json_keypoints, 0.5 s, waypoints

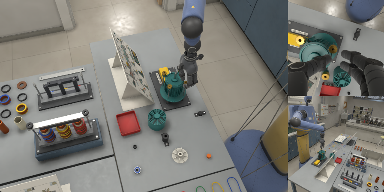R 596 -287 218, 0 2 -100, -22 97 2, 21, tips 0 -22 177, 15 21 178, -15 21 178. Base. Camera 1033 484 1357, -15 -54 -83, -96 27 0
{"arm": {"points": [596.5, -288.7, 338.1, 600.9, -306.6, 217.8, 591.9, -267.0, 218.4], "thumb": [0.0, -22.2, 176.5], "index": [15.2, 21.2, 178.4], "middle": [-15.2, 20.8, 178.2]}, "base": [0.0, 0.0, 0.000]}

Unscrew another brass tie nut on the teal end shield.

{"arm": {"points": [580.9, -301.5, 333.5, 567.9, -314.4, 213.2, 595.5, -285.0, 213.8], "thumb": [0.0, -22.3, 176.4], "index": [15.2, 21.0, 178.4], "middle": [-15.2, 20.7, 178.2]}}
